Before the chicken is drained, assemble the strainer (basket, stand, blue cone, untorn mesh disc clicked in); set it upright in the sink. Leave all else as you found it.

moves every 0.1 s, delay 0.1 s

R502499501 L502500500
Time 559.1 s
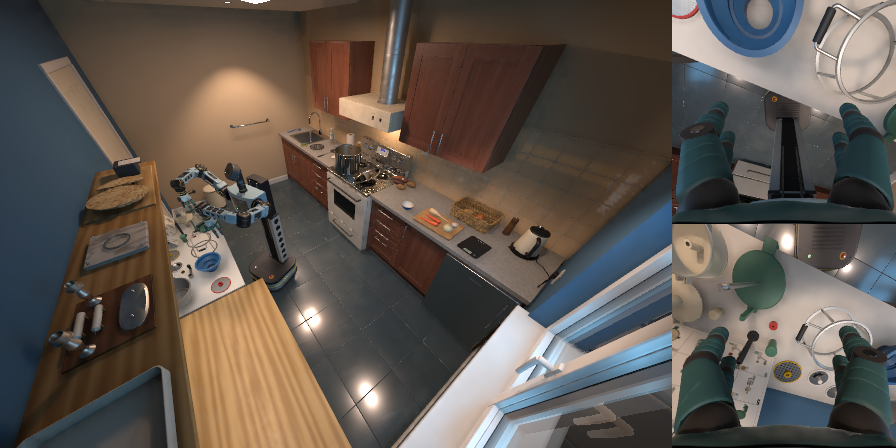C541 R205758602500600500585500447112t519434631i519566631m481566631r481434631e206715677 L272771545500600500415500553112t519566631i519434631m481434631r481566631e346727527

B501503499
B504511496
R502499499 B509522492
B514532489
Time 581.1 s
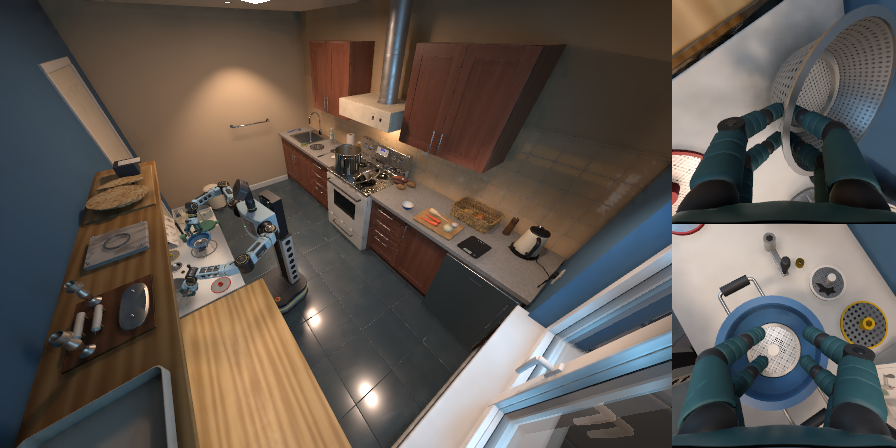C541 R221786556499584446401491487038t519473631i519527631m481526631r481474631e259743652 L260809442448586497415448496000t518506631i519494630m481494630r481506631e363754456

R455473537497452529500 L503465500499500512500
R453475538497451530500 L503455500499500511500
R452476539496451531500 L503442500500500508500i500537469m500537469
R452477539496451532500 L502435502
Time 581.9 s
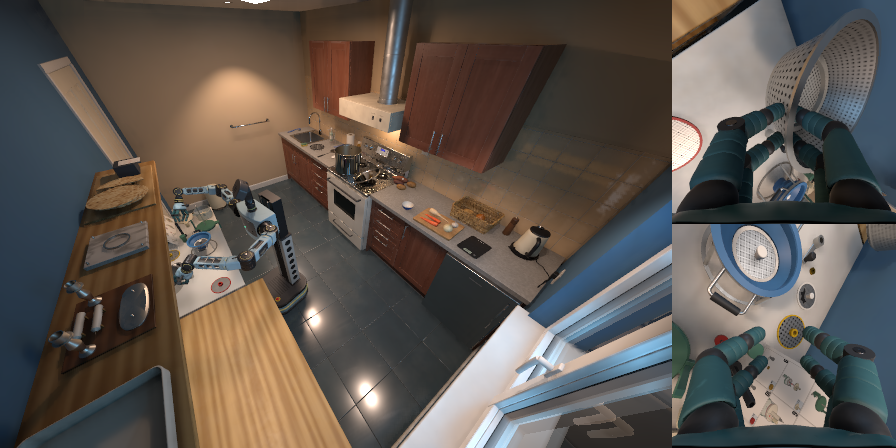C541 R190770580505580441482442420038t519473631i519527631m481527631r481473631e254746648 L260777446437578497422437497000t518507631i519494630m481494630r481507631e371744454

R485492513498483512500 L495484566500510501500e491487505
L495493571500511501500
L495497572501511501500
L495498573501512501500i500536470m500537470r500461466
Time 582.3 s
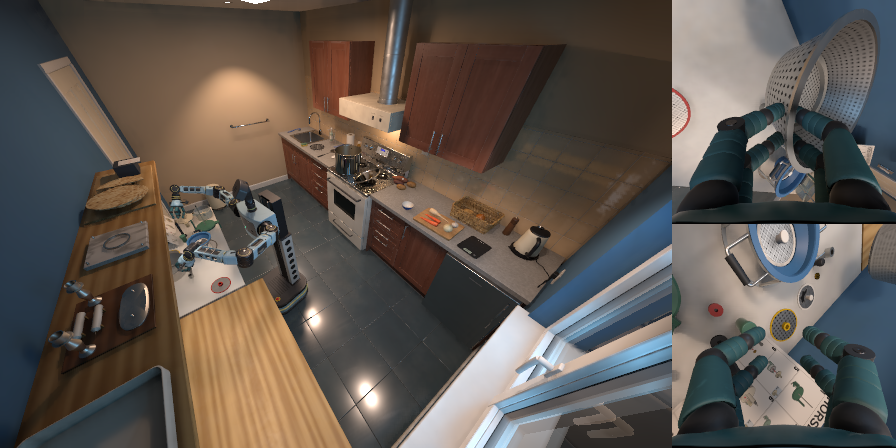C541 R185768584506579439506439421038t519473631i519527631m481527631r481473631e250748644 L257772466437578503422437506000t518507631i519494630m481494630r481507631e368739456

R502499500501500501500 L494498573501512501500
L494498573500511501500
L493498573500511501500
L493499573501511501500
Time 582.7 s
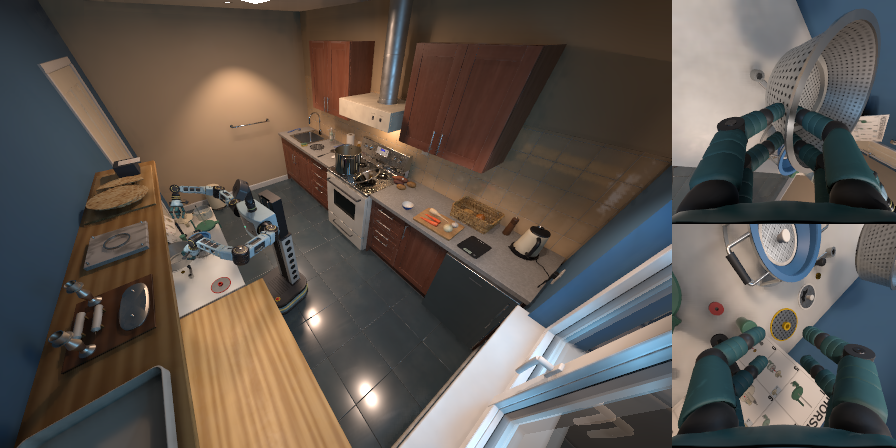C541 R185767584506580440506440420038t519473631i519527631m481527631r481473631e250748644 L255772490439578511423438515000t518507631i519494630m481494630r481507631e362737459

L493499573501511501500
L493499572501511501500
L493501571500511501500
L493503571500511501500
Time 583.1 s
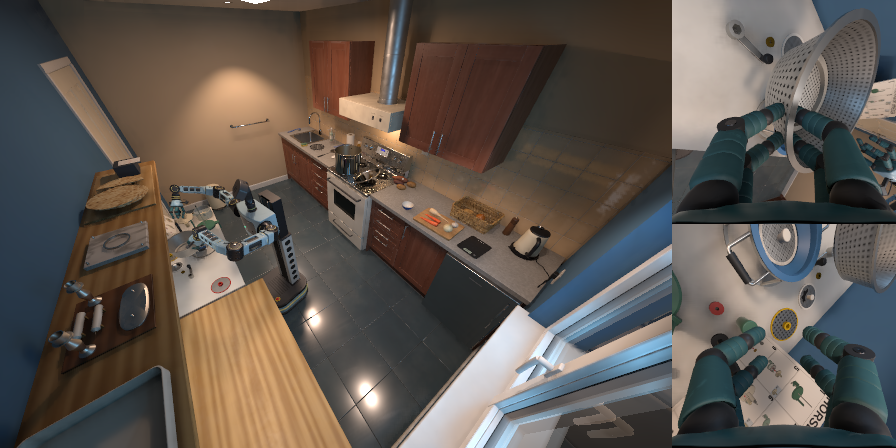C541 R185768584506580440506440420038t519473631i519527631m481527631r481473631e250748644 L252772514441578519425438524000t518507631i519494630m481494630r481507631e352735464

L493505568501511502500
L493507564501510502500t501472480r500460465e470500529
L495506552501508502500e476500525
R502499500 L497505539501506501500
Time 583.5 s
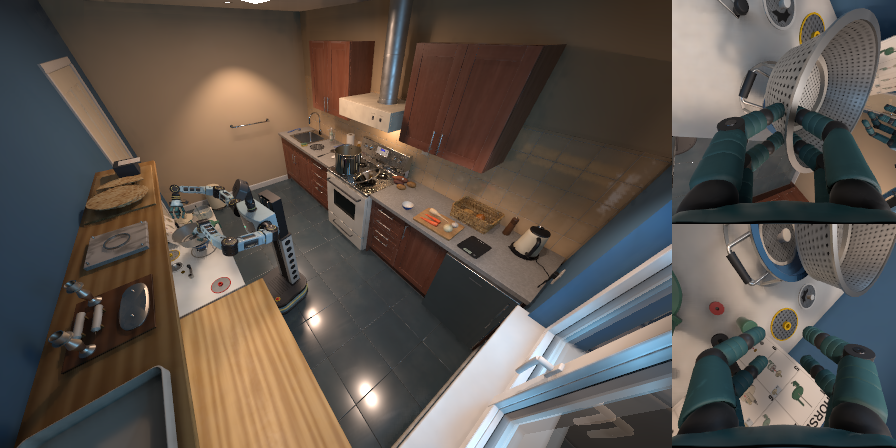C541 R185768584506580440506440420038t519473631i519527631m481527631r481473631e250748644 L248774536443578526429438533000t518507631i519494630m481494630r481507631e342735473

L499503523
hold
R502499500
L502498501501500502500
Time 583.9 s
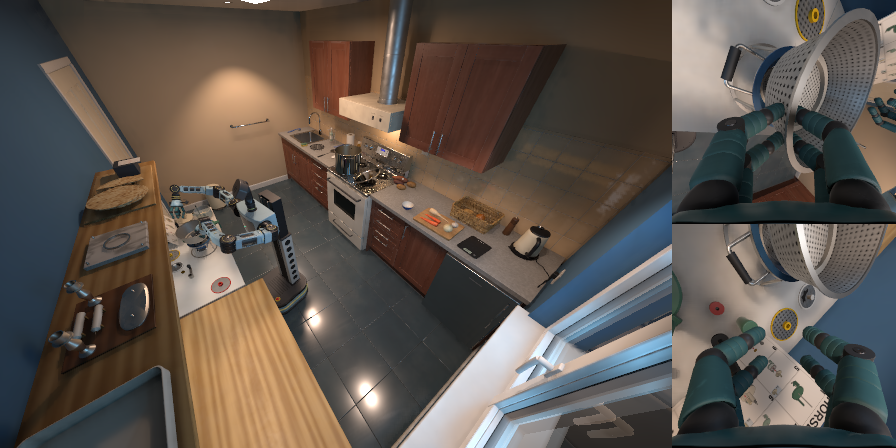C541 R185768584506580440506440420038t519473631i519527631m481527631r481473631e250748644 L247776544445578528430438535000t518507631i519494630m481494630r481507631e337735478

hold
hold
Li499536471m499536471
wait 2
R502499499 L503499499
hold
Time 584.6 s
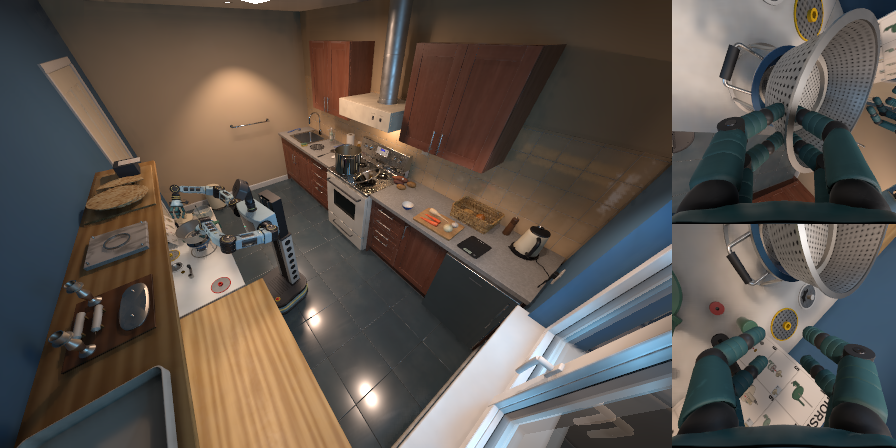C541 R185768584506580440506440420038t519473631i519527631m481527631r481473631e250748644 L247775544444578529431437535000t518507631i519494630m481494630r481507631e337735478

hold
L502498499
hold
Li499536471m499536471r499460464
hold
L502502501
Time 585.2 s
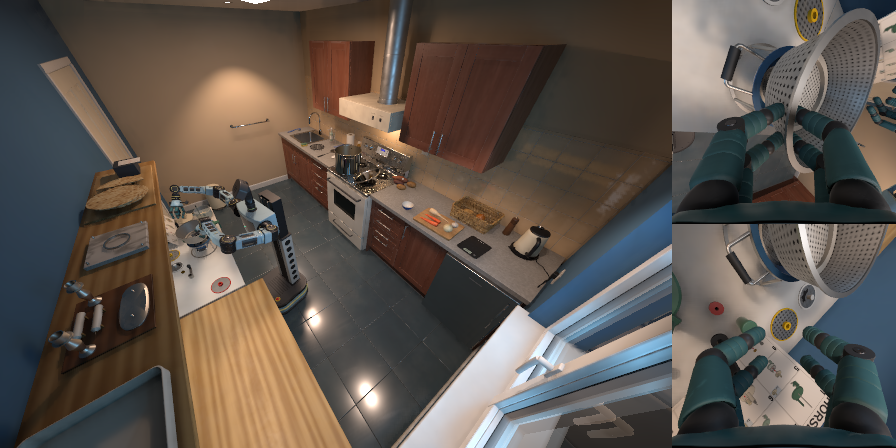C541 R185768584506580440506440420038t519473631i519527631m481527631r481473631e250748644 L248775543444578529431437535000t518507631i519494630m481494630r481507631e338735478

L502509502501501502500
L502513503501502502500
L502514502
L502513501
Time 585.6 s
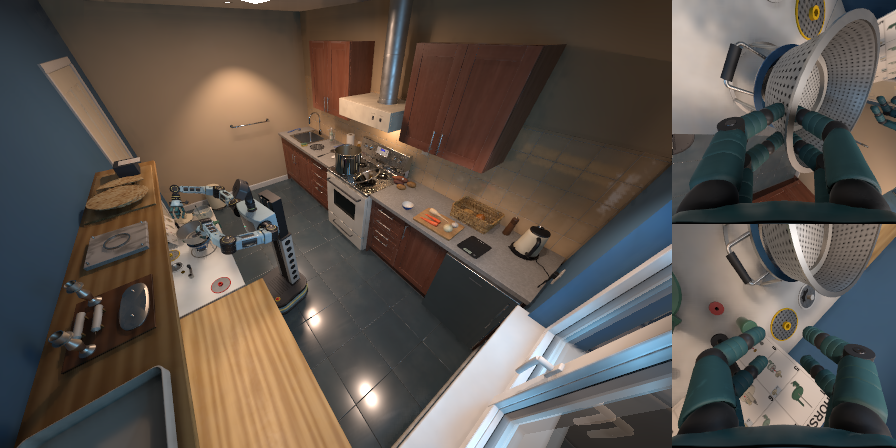C541 R185768584506580440506440420038t519473631i519527631m481527631r481473631e250748644 L248779544444577530431437536000t518507631i519494630m481494630r481507631e337736478

L502512500
L502511500
L502510500
L502508500
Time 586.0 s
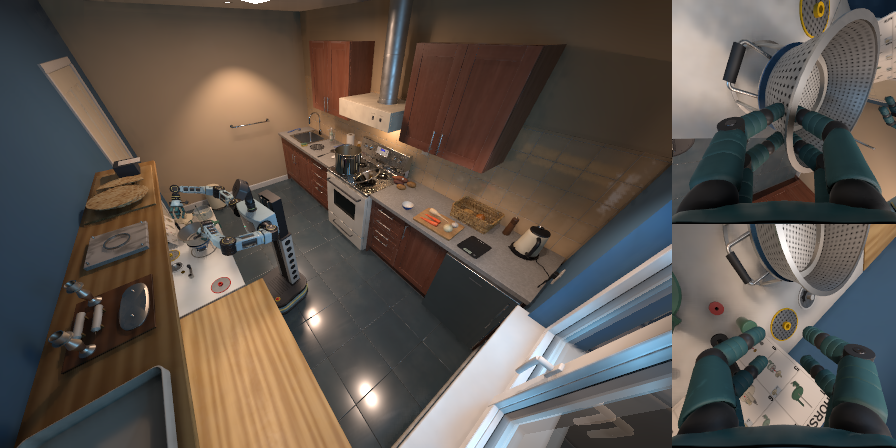C541 R185768584506580440506440420038t519473631i519527631m481527631r481473631e250748644 L248783544444577530432436536000t518507631i519494630m481494630r481507631e337738478

L502505500
Li499536472m499536472r499460463
hold
R502499500
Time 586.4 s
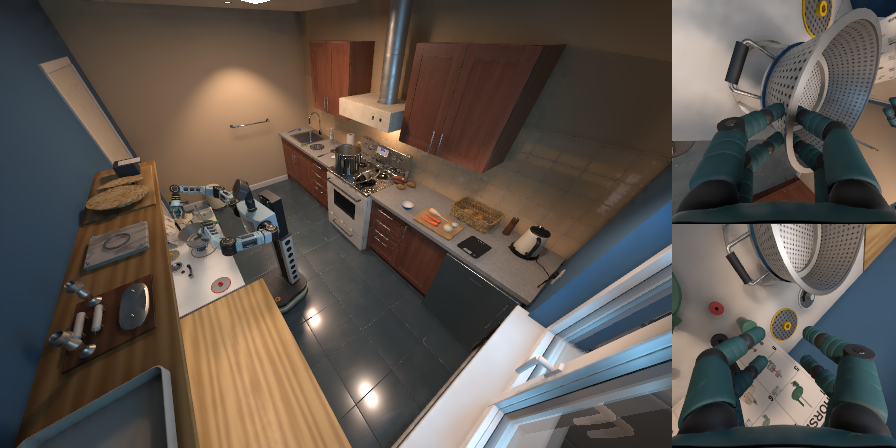C541 R185768584506580440506440420038t519473631i519527631m481527631r481473631e250748644 L248785544444577530432436536000t518507631i519494630m481494630r481507631e337739477

hold
L502499500
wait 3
L501499500500500500500t501475484i499532478m499532478r499463470
Lt500489494i500515492m500515492r500482490
Lt500501500i500499500m500499500r500501500
Lt500503500i500497500m500497500r500503500
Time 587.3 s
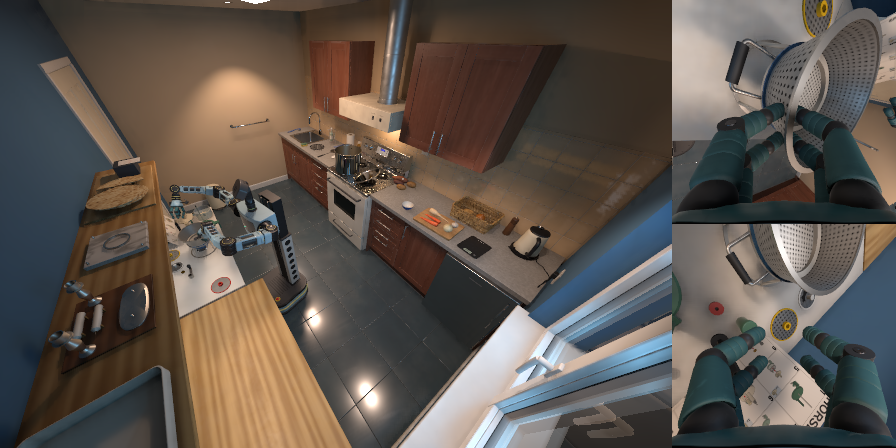C541 R185768584506580440506440420038t519473631i519527631m481527631r481473631e250748644 L248785544444577530431437536000t518508631i519494630m481494630r481507631e337739477

L502500500t500504500i500495500m500495500r500504500
Lt500513499i500485500m500485500r500514499
Lt500518499i500481500m500482500r500517499
Lt500512500i500486501m500487501r500513500
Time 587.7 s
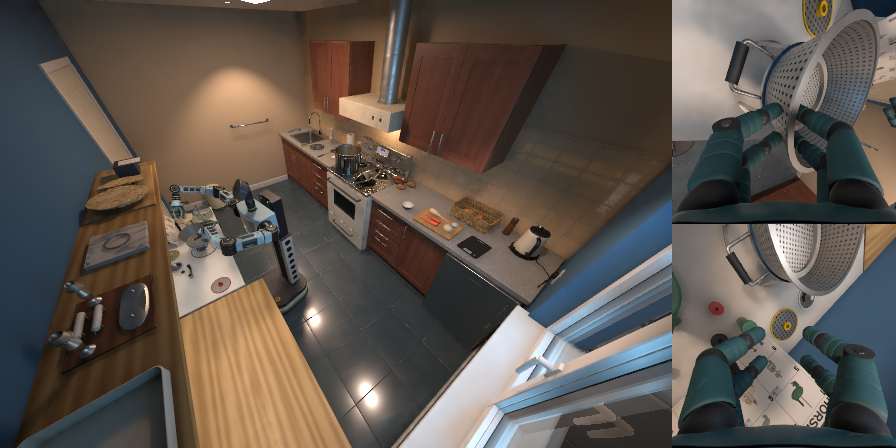C541 R185768584506580440506440420038t519473631i519527631m481527631r481473631e250748644 L248785544444577530432436536009t518514631i519488630m481488630r481513631e337739477

Li500493501r500506500
Lt500499501r500501500
hold
hold
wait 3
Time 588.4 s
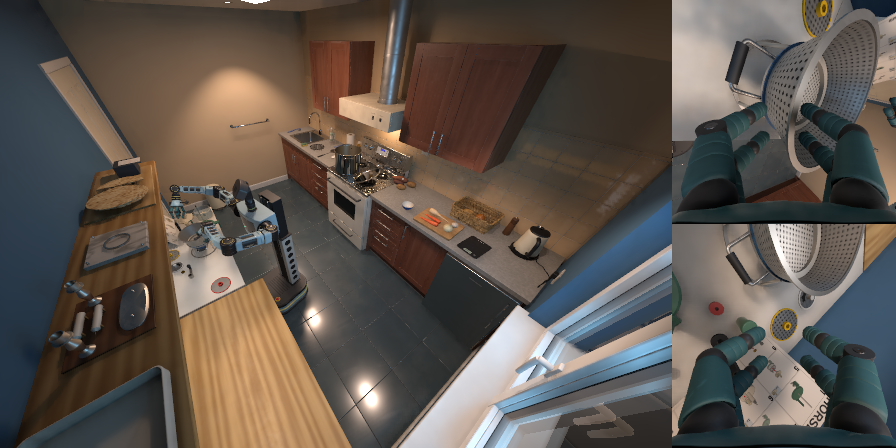C541 R185768584506580440506440420038t519473631i519527631m481527631r481473631e250748644 L248785544444577530432436536034t518525632i519475631m481475631r481525631e337739477

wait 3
L502499500
L506493498
L512485494
L515481489505494497500
L516481485512486492500
L512485482521476487500
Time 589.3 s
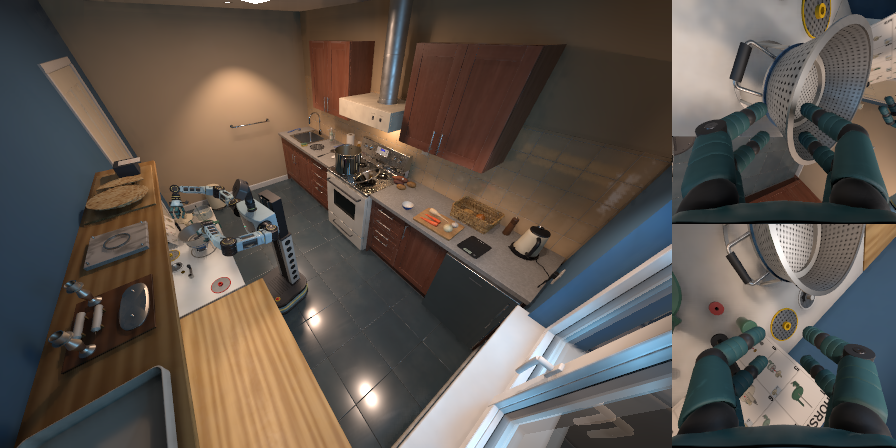C541 R185768584506580440506440420038t519473631i519527631m481527631r481473631e250748644 L250781543444577530431436534034t518525632i519475631m481475631r481525631e339737475

L509491480527467482500
L505495479531462478500
L504497478532460476500
L504498478532459476500
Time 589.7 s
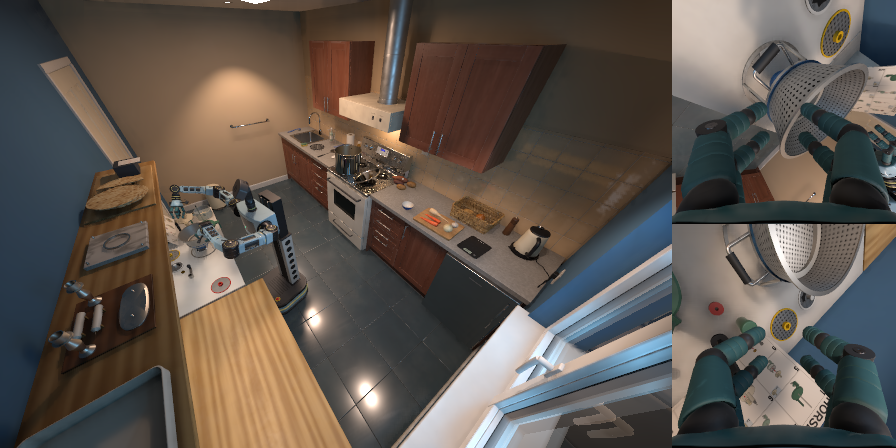C541 R185768584506580440506440420038t519473631i519527631m481527631r481473631e250748644 L253778536447578533416446493034t518525632i519475631m481475631r481525631e343738471

L504497478531458475500
L504498478531458474500
L504498478530458473500
L503498478529458473500
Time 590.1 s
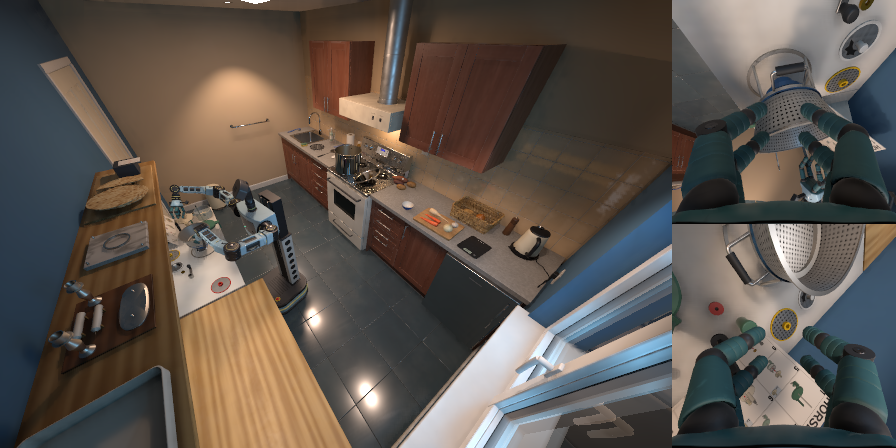C541 R185768584506580440506440420038t519473631i519527631m481527631r481473631e250748644 L254777529452579538422482440034t518525632i519475631m481475631r481525631e346740468

L503498478528458472500
L504498478527458472500
L504498478527457471500
L504497478526457471500
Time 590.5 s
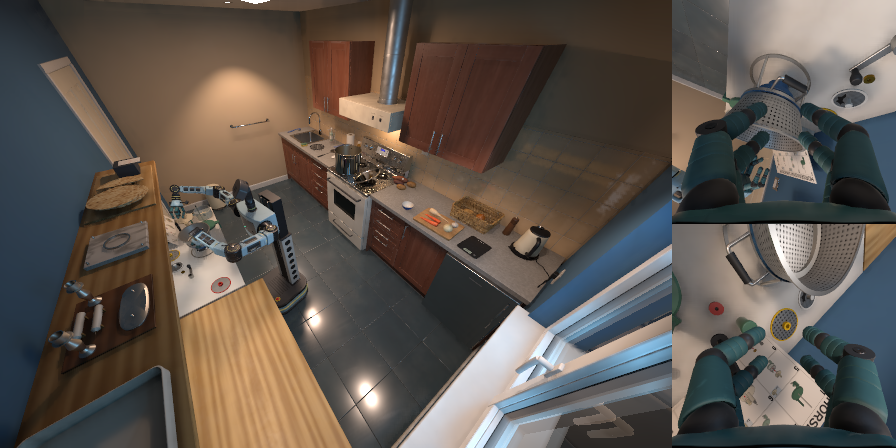C541 R185768584506580440506440420038t519473631i519527631m481527631r481473631e250748644 L255777522458580543460526412034t518525632i519475631m481475631r481525631e348741466

L504498478525457470500
L502503482523459470500
L498510488521462472500
L493523501516473479500
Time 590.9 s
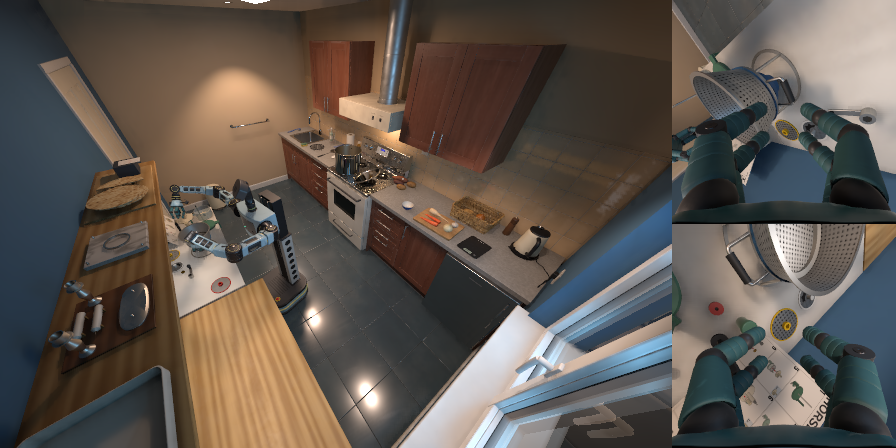C541 R185768584506580440506440420038t519473631i519527631m481527631r481473631e250748644 L256777515463580547517556419034t518525632i519475631m481475631r481525631e349740466

L488536514509484488500
L484544523
L482547527
L484540526
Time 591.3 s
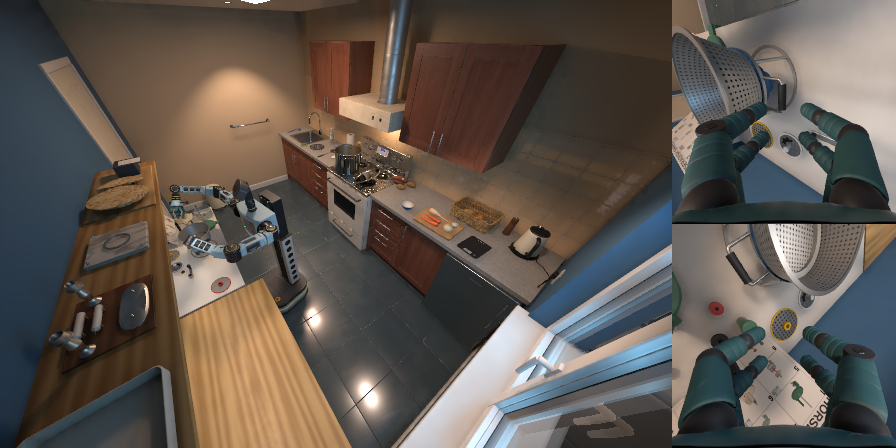C541 R185768584506580440506440420038t519473631i519527631m481527631r481473631e250748644 L252786518466580550546560434034t518525632i519475631m481475631r481525631e344744469

L487530523
L492518516
hold
hold
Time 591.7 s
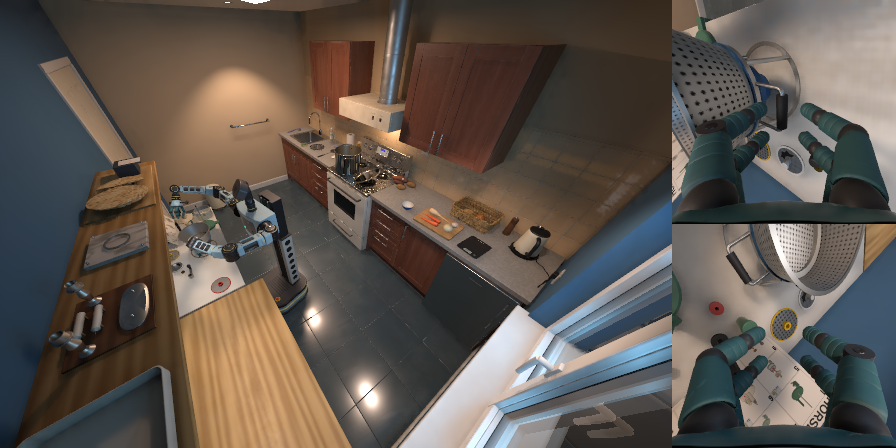C541 R185768584506580440506440420038t519473631i519527631m481527631r481473631e250748644 L247798525467580550546560435034t518525632i519475631m481475631r481525631e339749474

hold
hold
L497507507t500494500i500505500m500505500r500495500
L493514513500500501500
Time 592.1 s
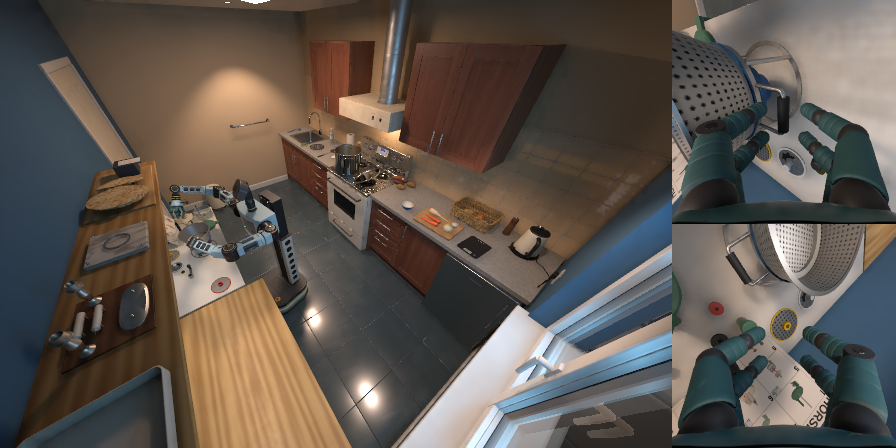C541 R185768584506580440506440420038t519473631i519527631m481527631r481473631e250748644 L246798526466580550546560434033t518525632i519475631m481475631r481525631e338749474

L491520516t500494500i500505500m500505500r500495500
L491521516t500494500i500505500m500505500r500495500
L495516511t500494500i500505500m500505500r500495500
Lt500494500i500505500m500505500r500495500
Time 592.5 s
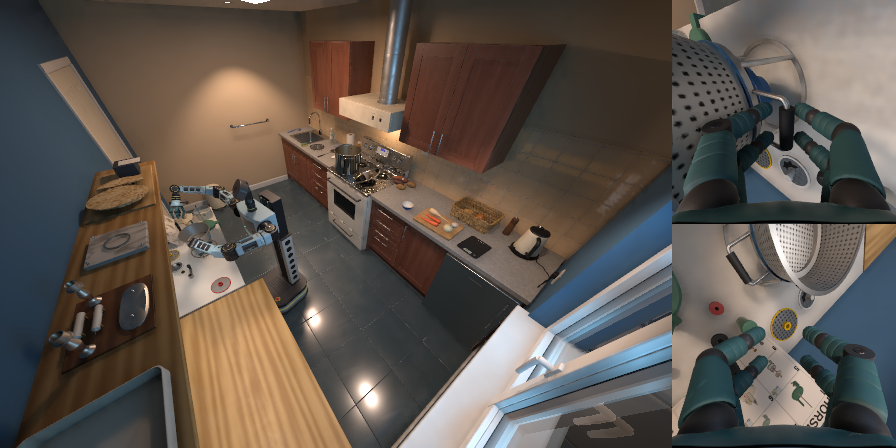C541 R185768584506580440506440420038t519473631i519527631m481527631r481473631e250748644 L243805531466580550545560434019t518517632i519481631m481481631r481519631e335752478

Lt500494500i500505500m500505500r500495500
Lt500494500i500505500m500505500r500495500
Lt500494499i500505500m500505500r500495500
L501499500t500494499i500505500m500505500r500495500
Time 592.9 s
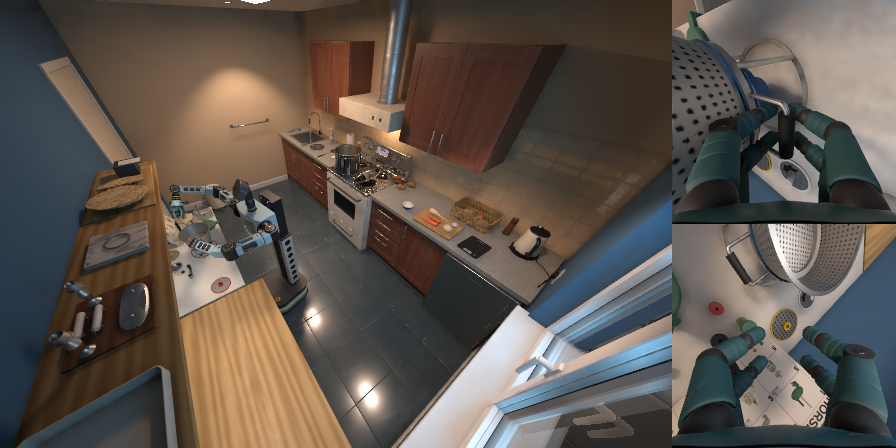C541 R185768584506580440506440420038t519473631i519527631m481527631r481473631e250748644 L243806532466580550545560435006t518509632i519487631m481487631r481513631e334753479

Li500505500m500505500r500495500
Lt501500500i500505500m500505500r500495500
Li500505500m500505500r500495500
Lt500498499i500502499m500501499r500499499
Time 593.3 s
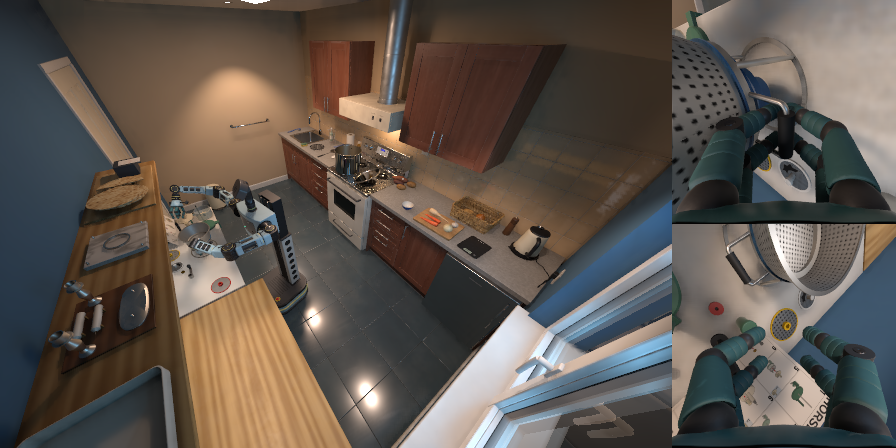C541 R185768584506580440506440420038t519473631i519527631m481527631r481473631e250748644 L242806532465580550545560434000t519508632i519492631m481493631r481508631e334753479

Rt500502499i500496499m500497499r500503499 Lt500485493i500518490m500518490r500482490
Rt500507499i500490498m500490498r500510498 Lt500475485i500531477m500532477r500468477
Rt500503499i500496499m500496499r500504499 Lt500471479i500538467m500538467r500461467
Rt500507499i500490498m500490498r500510498 Lt500472480i500537468m500536468r500462468
Rt500497501i500504501m500504501r500496501 L504498498t500473481i500536469m500536469
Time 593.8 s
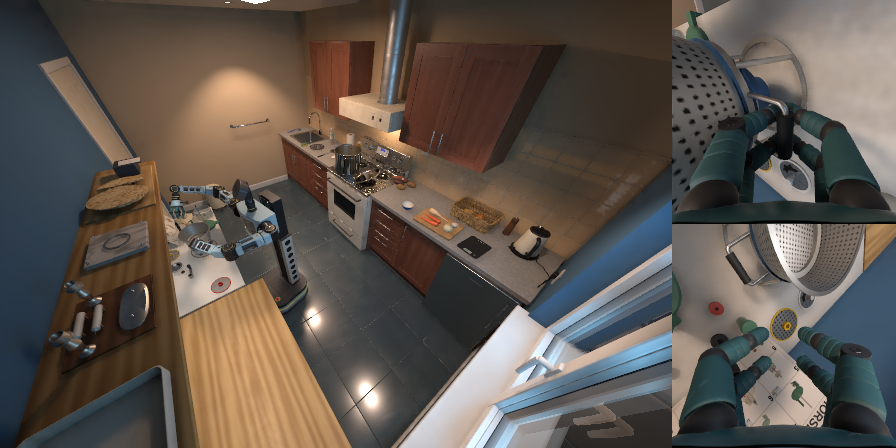C541 R185768584506580440506440420027t519478630i519521630m481521630r481479630e250748644 L242806532466580550545560434000t519504630i519495629m481497629r481505630e334753479

L507497495
R507502498500498501500 L511496490r500463469
R516508495500494501500r500497501 L514496485
R525515491501490501500 L517496481
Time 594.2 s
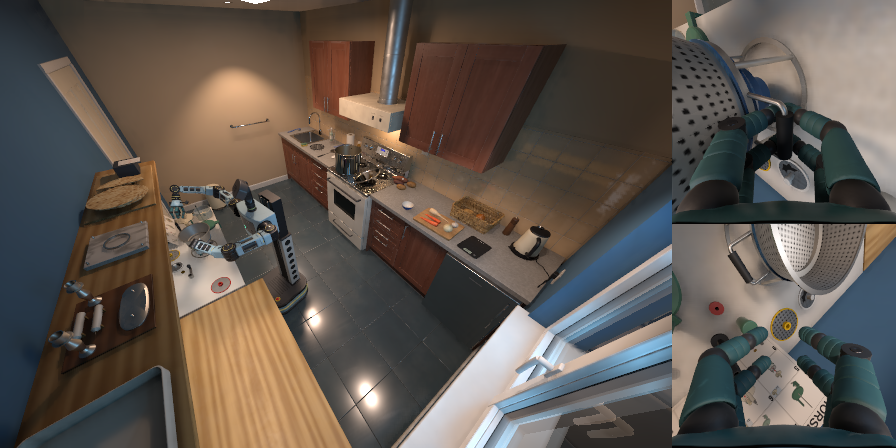C541 R185768584506580440507440420032t519475631i519524631m481524630r481476630e250748644 L244806531465580550545560434000t519504630i519496629m481497629r481505630e335753478

R533520488501486500500 L519497479
R537524487501484500500 L521497478
R539526487501483500500 L521498477
R540526486500482500500 L521497477
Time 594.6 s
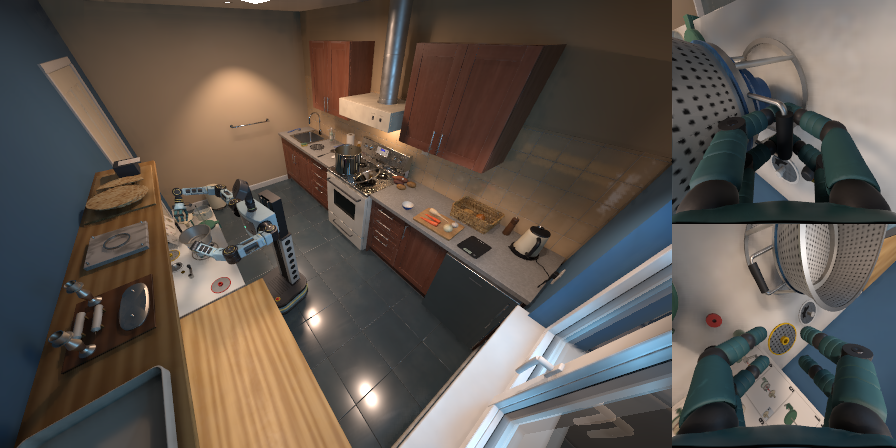C541 R194774580513581442518441421034t519475631i519525631m481525631r481475631e253747647 L249806524465580549545561435000t519504630i519496629m481497629r481505630e340752472

R541526486500482500500 L521497477
R541527486499482500500 L521497478
R541527486499482499500 L521498478
R539527484499483499500 L519499481
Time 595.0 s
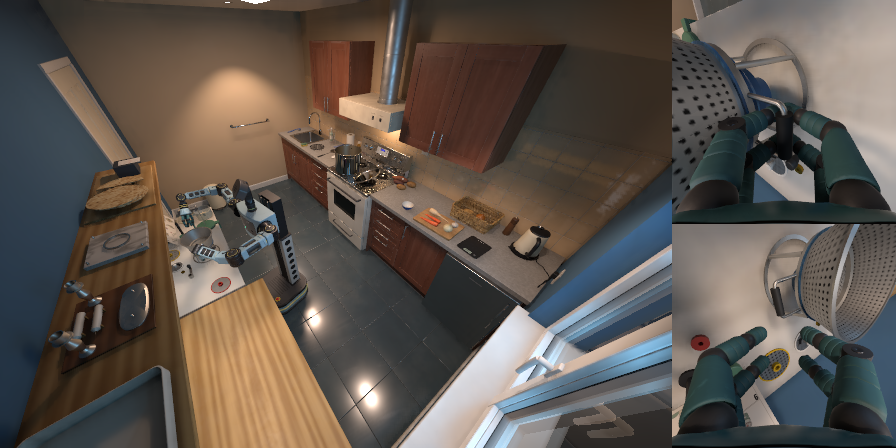C541 R207783576523581446533441426034t519475631i519525631m481525631r481475631e256746650 L255805517465580549545561435000t519504630i519496629m481497629r481505630e347752466

R536528481499486499500 L516501483
R531527480499490499500 L512501488
R525524480
R517518484
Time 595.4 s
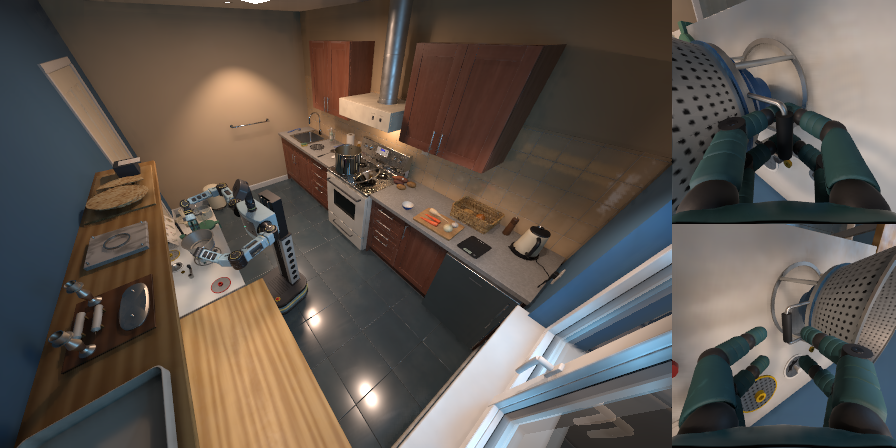C541 R218792570533580450544440433034t519475631i519525631m481525631r481475631e256746650 L260806511465580550545561435000t519504630i519496629m481497629r481505630e352752462

R510510490
hold
hold
hold
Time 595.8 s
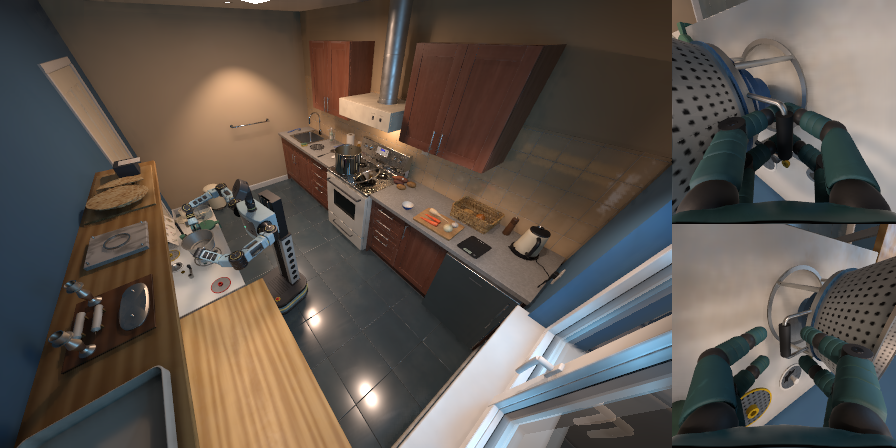C541 R222797566534580450545440434034t519475631i519525631m481525631r481475631e256746650 L261806511465580550545560434000t519504630i519496629m481497629r481505630e353752462

R502499500
R502500499t500505500i500496500m500496500r500505500
R503504495500499501500
R504510491500498501500t500505500i500496500r500505500
R506515487500497500500t500505500i500496500m500496500r500505500
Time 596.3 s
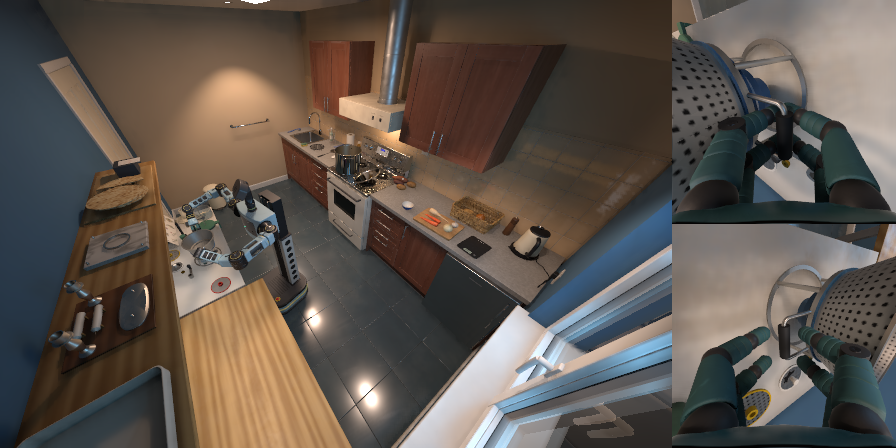C541 R222798565534580450546440435027t519479631i519522631m481522631r481479631e255746649 L261806511465580550545560434000t519504630i519496629m481497629r481505630e353752462

R508518486501498500500t500505500i500496500m500496500r500505500
R509518487t500505500i500496500r500505500
R509516489t500505500i500496500m500496500r500505500
R507510493t500505500i500496500m500496500r500505500
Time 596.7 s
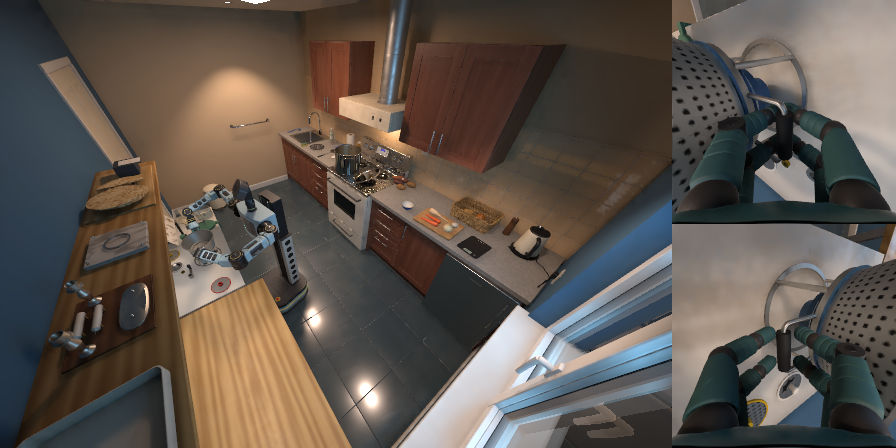C541 R224804561536580452547440435017t519485631i519518631m481518631r481484631e253748647 L260806510465580550545560434000t519504630i519496629m481497629r481505630e353752462

Rt500505500i500496501r500505500
Rt500505500i500496501m500496501r500505500
R502500500t500505500i500496500m500496500r500505500
Rt500505500i500494500m500496500r500505500
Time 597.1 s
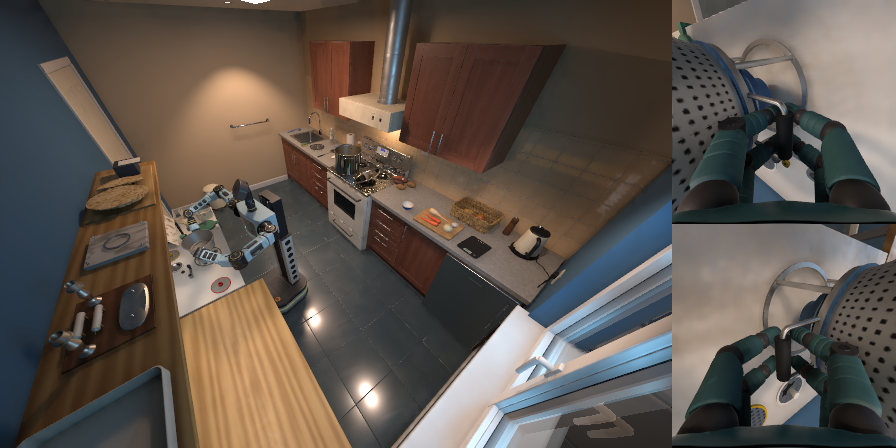C541 R225806559535580452547440435007t519490631i519514631m481514631r481489631e252748646 L260806511465580550545560434000t519504630i519496629m481497629r481505630e353752462

Rt500501500i500494500m500495500r500505500
Ri500494500r500505500
Ri500494500m500496501r500500499
Rm500495500r500500499
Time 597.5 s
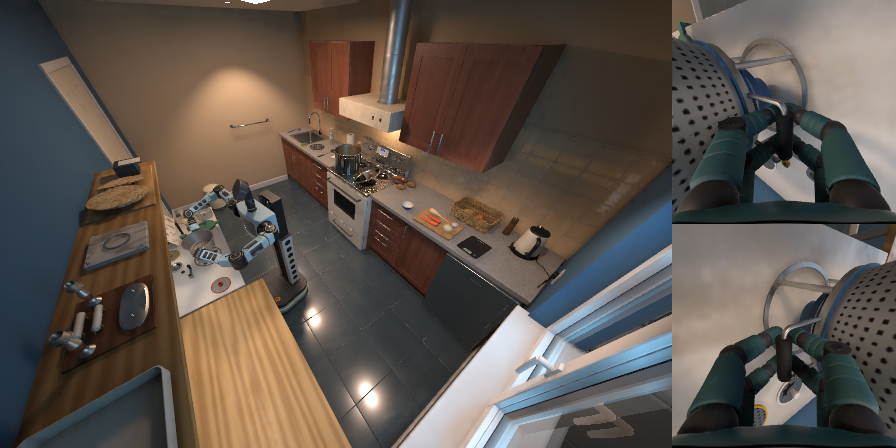C541 R225806559535580452547440435000t519492632i519508632m481509631r481493632e252748646 L261806510465580550545560434000t519504630i519496629m481497629r481505630e353752462

Rt500506497i500491496m500493497r500509496
Rt500518491i500476485m500477486r500527485
Rt500527483i500464471m500466473r500539471
R501495501501500501500t500528480i500461465m500462467r500541465 L502495500498500499500
R501489501503500503500t500527481m500463468r500539466 L503490499495499497500
